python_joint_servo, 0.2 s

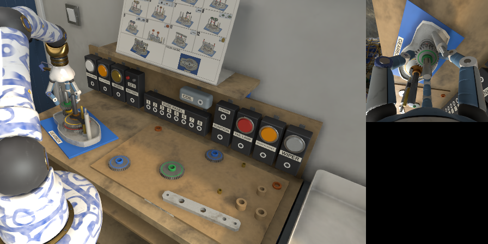R joints -57 53 -22 66 19 64 52, 472 424 119, 0 1 -100, 96 -29 0, 57, tips 0 -37 147, 32 18 147, -31 18 146. Torso joints 580. Base. Camera -122 -467 685, 72 43 -55, 54 -84 7
arm.servo_j([-0.998, 0.918, -0.376, 1.152, 0.333, 1.122, 0.912])
arm.gripper.move(0.057)
arm.move_thumb(0.000, -0.037, 0.147)
arm.move_index(0.032, 0.018, 0.147)
arm.move_middle(-0.031, 0.018, 0.146)
torso.move(0.580)
base.move(0.000, 0.000, 0.000)

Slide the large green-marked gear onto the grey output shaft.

arm.servo_j([-0.996, 0.876, -0.383, 1.119, 0.316, 1.196, 0.922])
arm.gripper.move(0.083)
arm.move_thumb(0.000, -0.052, 0.147)
arm.move_index(0.045, 0.026, 0.147)
arm.move_middle(-0.044, 0.025, 0.146)
